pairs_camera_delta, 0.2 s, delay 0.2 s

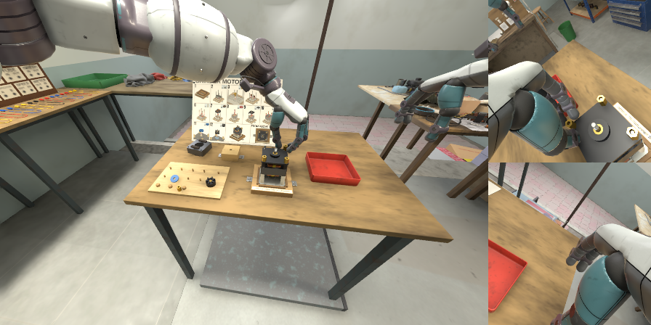R 489 -104 459, 0 79 61, 13 -60 79, 90, tips 22 3 153, 34 113 155, 9 113 154. L 132 -58 530, -2 79 61, -95 -21 24, 15, tips 21 -40 154, 34 -76 154, 9 -76 154. Base. Head 4 38. Camera 419, 0 -79 -61

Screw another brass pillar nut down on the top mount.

R: position x=+0 y=+0 z=+0 grip=+1 thumb thumb_x=+0 thumb_y=+0 thumb_z=+0 index index_x=+0 index_y=+0 index_z=+0 middle middle_x=+0 middle_y=+0 middle_z=+0 | L: position x=+0 y=+1 z=-3 rotation rx=+0.6 ry=-27.6 rz=-23.2 index index_x=+0 index_y=-1 index_z=+0 middle middle_x=+0 middle_y=+0 middle_z=+0 | base forward=+0 left=+0 turn_left=+0.0
